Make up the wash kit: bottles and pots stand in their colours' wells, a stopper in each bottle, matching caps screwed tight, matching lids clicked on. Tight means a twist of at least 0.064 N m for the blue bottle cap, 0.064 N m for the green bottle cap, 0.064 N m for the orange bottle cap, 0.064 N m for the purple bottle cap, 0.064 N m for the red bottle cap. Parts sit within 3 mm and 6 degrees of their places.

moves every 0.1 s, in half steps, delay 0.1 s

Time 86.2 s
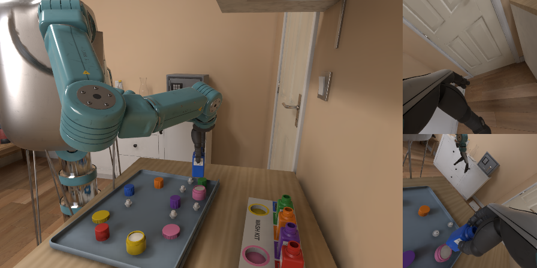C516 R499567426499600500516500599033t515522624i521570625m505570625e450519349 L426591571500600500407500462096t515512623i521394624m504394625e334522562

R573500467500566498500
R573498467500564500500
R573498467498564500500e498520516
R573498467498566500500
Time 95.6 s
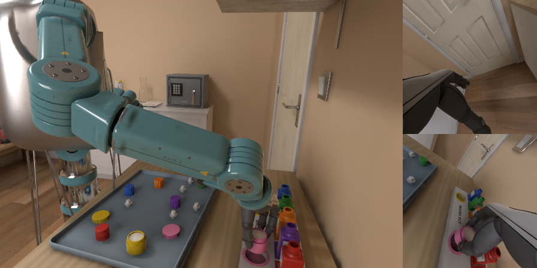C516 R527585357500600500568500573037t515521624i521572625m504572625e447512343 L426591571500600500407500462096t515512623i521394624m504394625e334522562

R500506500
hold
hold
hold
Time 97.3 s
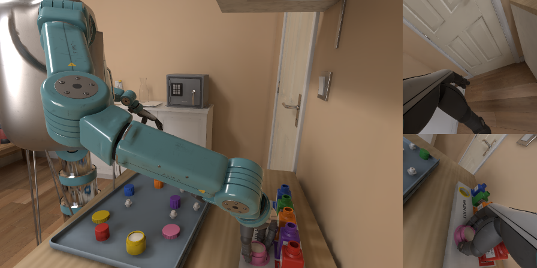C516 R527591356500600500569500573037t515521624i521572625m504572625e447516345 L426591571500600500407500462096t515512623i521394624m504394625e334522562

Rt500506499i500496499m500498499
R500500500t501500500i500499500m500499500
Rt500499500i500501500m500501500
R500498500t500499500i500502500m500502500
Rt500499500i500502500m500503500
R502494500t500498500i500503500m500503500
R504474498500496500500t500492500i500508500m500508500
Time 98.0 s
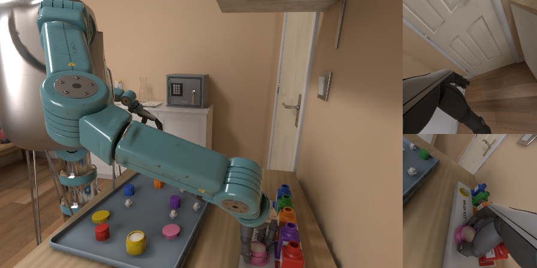C516 R527590356500600500569500573043t515518624i521575625m504575625e447515345 L426591571500600500407500462096t515512623i521394624m504394625e334522562

R505452492498488500500t500491500i500509500m500510500
R498442478498466500500i500507500
R485446466500446502500
R455458464502442500500
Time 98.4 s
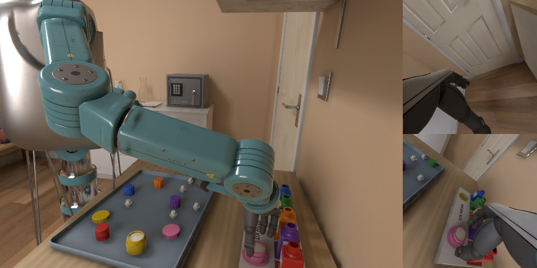C516 R526580352500600499551501586060t515509624i521584625m504585625e451510344 L426591571500600500407500462096t515512623i521394624m504394625e334522562

R425476467502452500500i500501500
R421490482500480502500
R438498500500506502500e431482463
R449500509500520502500e424500473
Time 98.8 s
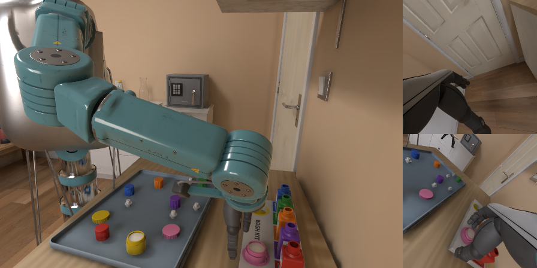C516 R512576348500600500535500594061t515509624i521585625m504585625e441505337 L426591571500600500407500462096t515512623i521394624m504394625e334522562

R451500505500524500500
R449500505500526500500
R434500514500538500500
R419500522500556500500
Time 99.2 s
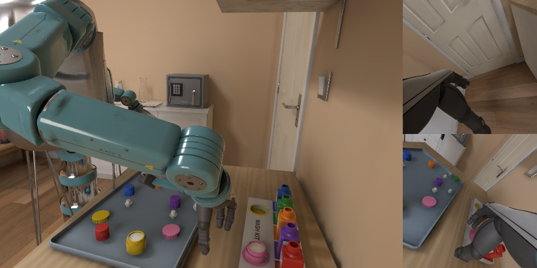C516 R500576350500600499554501584061t515509624i521585625m504585625e423506333 L426591571500600500407500462096t515512623i521394624m504394625e334522562

R415498526500566500500
R419498530502568500500
R423502533502568500500
R425504533502568500500
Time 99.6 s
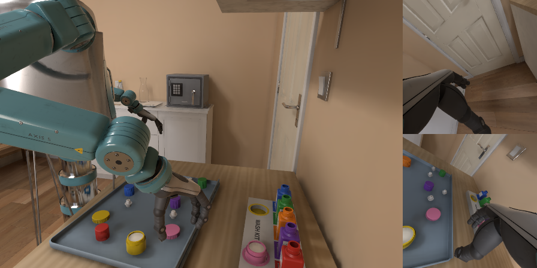C516 R483576356500600499587501549061t515509624i521585625m504585625e396504335 L426591571500600500407500462096t515512623i521394624m504394625e334522562

R427508533502566500500e386550576
R430512534500568500500
R437522532500568500500
R443528529500568500500
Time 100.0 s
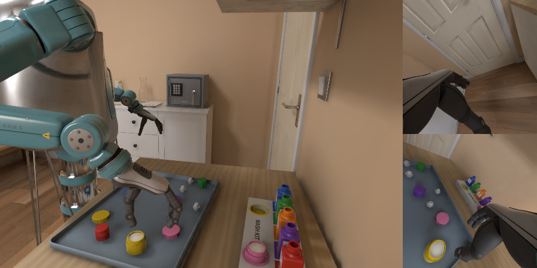C516 R468579362500600500600500501061t515509624i521585625m504585625e373517356 L426591571500600500407500462096t515512623i521394624m504394625e334522562

R456534524500556500500
R470536519500542500500
R485530511500524502500
R496518504
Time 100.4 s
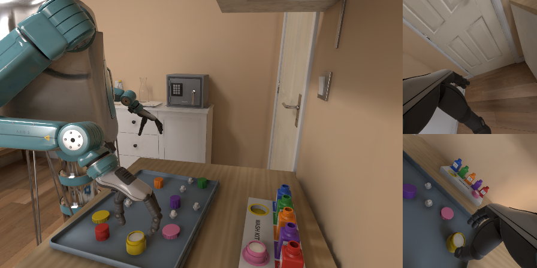C516 R461585367500600500595500469061t515509624i521585625m504585625e366528379 L426591571500600500407500462096t515512623i521394624m504394625e334522562

R500508498
hold
hold
R500518500t500502500i500498500m500498500e501498494
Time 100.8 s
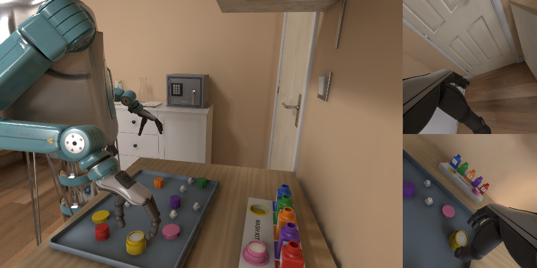C516 R461586366500600500595500469061t515509624i521585625m504585625e366528379 L426591571500600500407500462096t515512623i521394624m504394625e334522562

R500536498t500505500i500495500m500495500e503498486
R498538498t500505500i500495500e505500490
R498530500t500505500i500495500m500495500e504504500
R500516502t500504500i500495500m500495500e502504504
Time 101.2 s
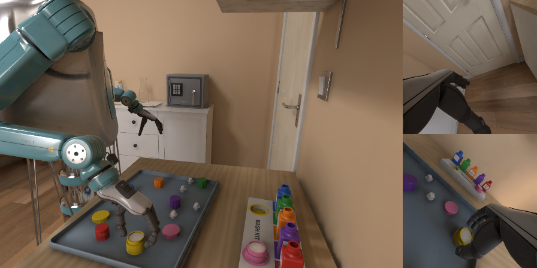C516 R461593366500600500595500469052t515513624i521580625m504580625e367528378 L426591571500600500407500462096t515512623i521394624m504394625e334522562

Rt500504500i500495500m500495500e502502502
Rt500504500i500495500m500495500
Rt500504500i500495500m500495500
Rt500504500i500495500m500495500
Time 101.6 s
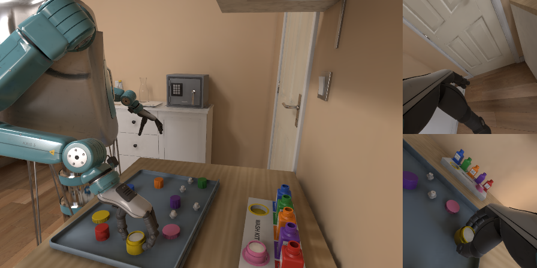C516 R461594366500600500595500469041t515518624i521574625m504574625e368528378 L426591571500600500407500462096t515512623i521394624m504394625e334522562

R500498500t500499500i501500500m500495500
R502480500500496500500t500503500i500499500m501500500
R510462503500486500500t500509498i500496499m500500499
R535450513500472500500t500514498i499493499m500499499
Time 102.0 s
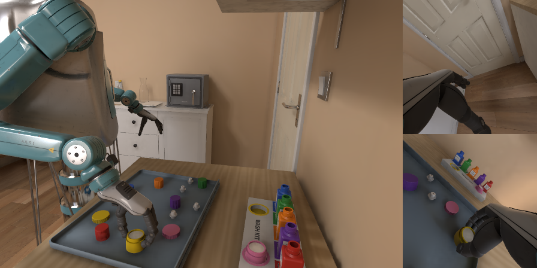C516 R462590367500600500596500473040t515518625i521572625m504573625e367527375 L426591571500600500407500462096t515512623i521394624m504394625e334522562

R562452524500458500500t500509498i500494499m500497499
R587462536500446500500t501509499i500493499m500495499e588498400
R604474542500440500500t501508499e616502401
R612482545500440500500t501509499i499493499
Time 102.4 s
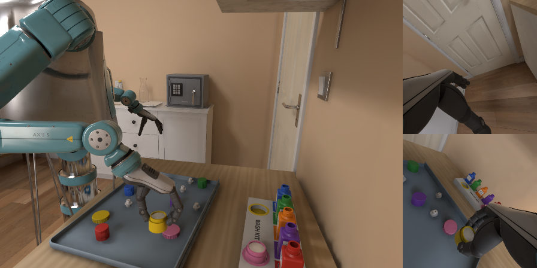C516 R479582374500600499600500510038t515519624i521571625m504572625e385526355 L426591571500600500407500462096t515512623i521394624m504394625e334522562

R614486547502442500500t501511498i499493498
R614488547502444500500t501513498i499492498
R614486547500448498500i500492498
R614486547500456498500
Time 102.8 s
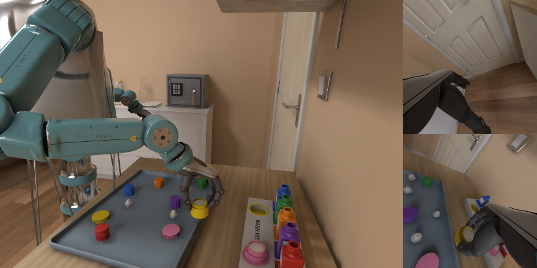C516 R503579384499600499587501549037t515519624i521571625m504572625e418522342 L426591571500600500407500462096t515512623i521394624m504394625e334522562

R614488547502462500500e639490513
R614490545502470500500e627506538
R612494545500476498500e613518557
R599510540500482498500
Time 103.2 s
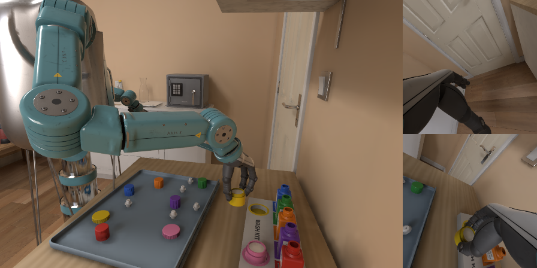C516 R526578393499600499573501568037t515520624i521571625m504572625e445522349 L426591571500600500407500462096t515512623i521394624m504394625e334522562

R579526534500488498500
R548536523500492498500
R519538512
R504528504
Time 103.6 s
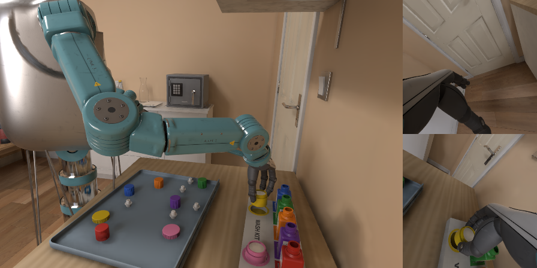C516 R538584398499600499569501573037t515520624i521571625m504572625e456526360 L426591571500600500407500462096t515512623i521394624m504394625e334522562

R502514500
hold
hold
hold
hold
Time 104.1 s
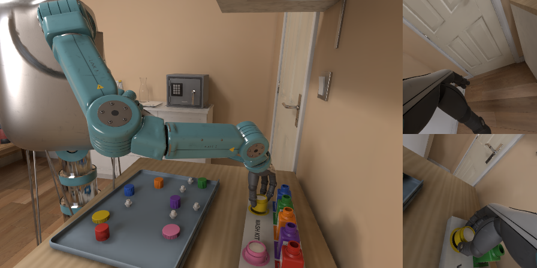C516 R538586399500600500569500573037t515520624i521571625m504572625e456527361 L426591571500600500407500462096t515512623i521394624m504394625e334522562

R498502500
R498504502
R500506502
R500508500
R500508500
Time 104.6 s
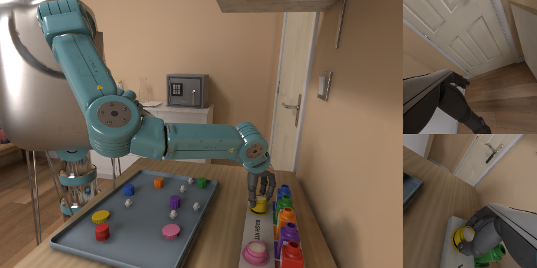C516 R538587399500600499569500573037t515520624i521571625m504572625e456527361 L426591571500600500407500462096t515512623i521394624m504394625e334522562

R500510500
R500510500
R500510500
R500508500
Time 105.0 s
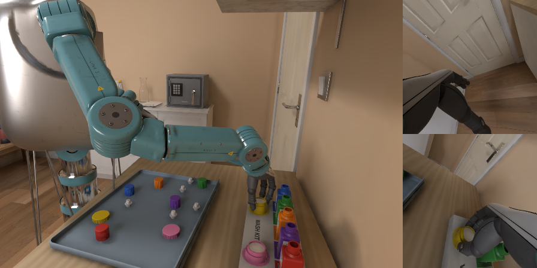C516 R538589399500600499569500572037t515520624i521571625m504572625e456528362 L426591571500600500407500462096t515512623i521394624m504394625e334522562

R500508500
R500508500
hold
hold
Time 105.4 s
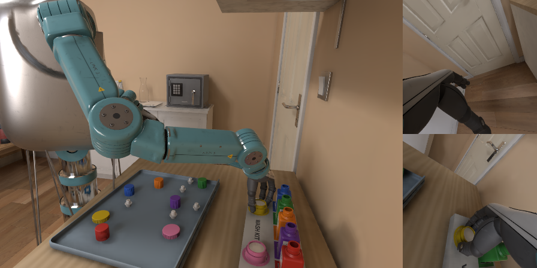C516 R538591399500600500569500572037t515520624i521571625m504572625e456528362 L426591571500600500407500462096t515512623i521394624m504394625e334522562

R500502500t501510498i500494499
Rt500503500i500498500m500499500
R498500500t500499500i500501500m500501500
Rt500499500i500501500m500502500
R500498500t500499500i500502500m500502500
R500494500t500498500i500502500m500502500
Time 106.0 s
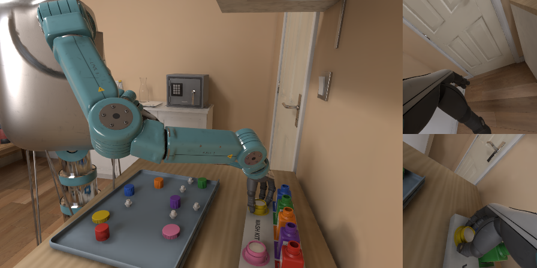C516 R538590399500600499569500573041t515517624i522573625m504574625e456528362 L426591571500600500407500462096t515512623i521394624m504394625e334522562

R500478500t500495500i500507500m500506500
R498460500t500491500i500511500m500510500
R480442504t500493500
R463436507
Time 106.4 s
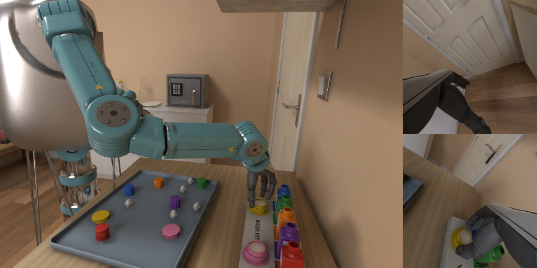C516 R536583399500600499569500572058t515510625i522583625m503583625e454526358 L426591571500600500407500462096t515512623i521394624m504394625e334522562

R471456505
R488484501m501501500
hold
hold
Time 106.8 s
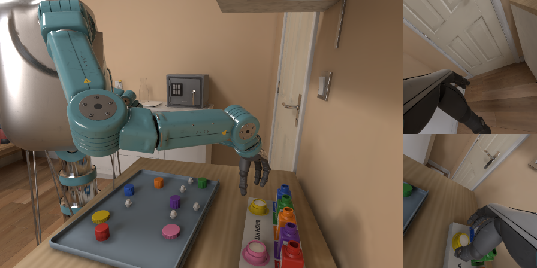C516 R532577400500600499569500572061t515509624i522584625m504584625e452524354 L426591571500600500407500462096t515512623i521394624m504394625e334522562

hold
Rt500498500i499504501m500495499
Rt500492501i497511501m500479490
Rt500484500i495516500m501466472
Rt500482498i495516497m502468457
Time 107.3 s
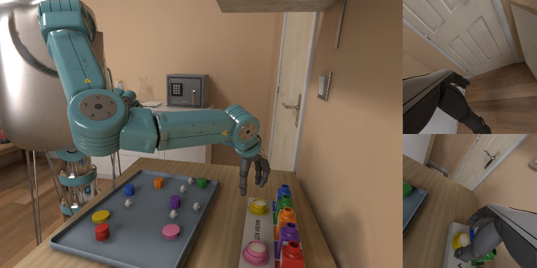C516 R532577399500600499569500573063t515503625i520593626m504570619e452524354 L426591571500600500407500462096t515512623i521394624m504394625e334522562

Rm503481466
Rm501495480
Rm500499491
Rm500499495
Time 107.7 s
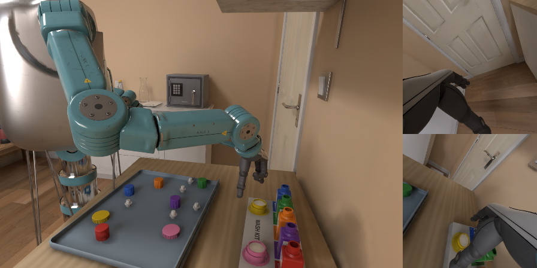C516 R532577399500600499569500573070t515489623i516601625m506545578e452524354 L426591571500600500407500462096t515512623i521394624m504394625e334522562

Rm500499497
hold
R494500501502498500500t500509501i499497500
R475502506502496500500t500515501i499491500
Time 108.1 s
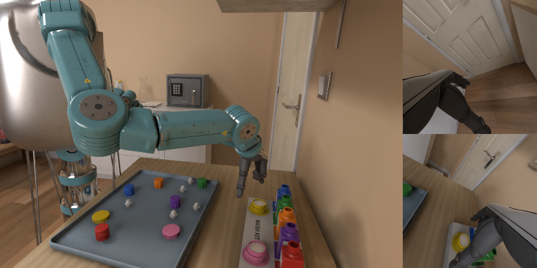C516 R532577400500600500568500573067t515490623i515600626m506544574e451524354 L426591571500600500407500462096t515512623i521394624m504394625e334522562

R453506508500492500500t500516501i500490500
R431510511500486500500t500514500
R414514514500480500500t500514500i500492499
R400518517500474500500t500514500i500490500
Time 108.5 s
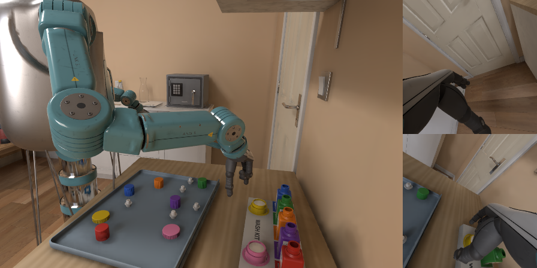C516 R518579402500600500561500579042t515509624i515588626m506544574e443522348 L426591571500600500407500462096t515512623i521394624m504394625e334522562

R396520518500468500500t500512500i500489500
R406522517500464502500t500510500i500488500
R424524515500464502500t500508500i500488500
R447524509502470500500t500499500i500497500
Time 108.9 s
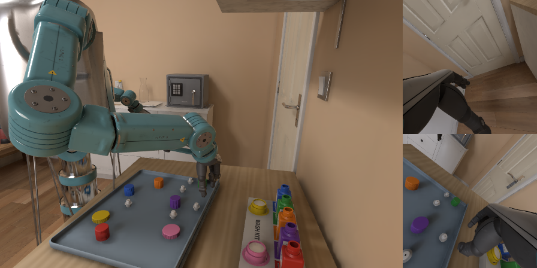C516 R499584405500600500540500592021t515523624i515574626m506544574e435519342 L426591571500600500407500462096t515512623i521394624m504394625e334522562

R467522505502480500500t500497500i500499500
R486518503500490502500t500502500i500496500
R496512502i500494499
Rt501500500i500498500
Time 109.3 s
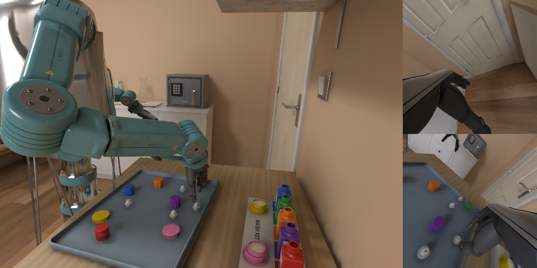C516 R494587406500600500531500595018t515523624i515569625m506544574e434519342 L426591571500600500407500462096t515512623i521394624m504394625e334522562

Rt500501500i500499500
Rt500505499i500494499m500500499
Rt500502500i500499500m500500501
R500506500t500504499i500496499m500500499
R500522500t500501500i500499500m500500501
